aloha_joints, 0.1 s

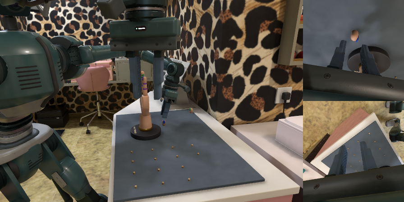R joints 113 31 -94 76 -73 103 -44, 521 -179 300, 0 0 -100, -100 0 0, 27. L joints 100 58 -116 91 108 -82 53, 437 328 66, -23 -11 -97, 42 -91 0, 29. Torso joints 375. Base. Camera 626 -512 386, -27 92 -29, 96 27 -3
[1.747, 1.005, -2.020, 1.584, 1.881, -1.425, 0.925, 0.26, 1.974, 0.547, -1.643, 1.318, -1.266, 1.790, -0.777, 0.25, 0.375, 0.000, 0.000, 0.000]

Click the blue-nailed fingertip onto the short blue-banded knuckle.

[1.694, 0.988, -2.023, 1.561, 1.863, -1.380, 0.907, 0.26, 1.974, 0.547, -1.643, 1.318, -1.266, 1.790, -0.777, 0.25, 0.375, 0.000, 0.000, 0.000]
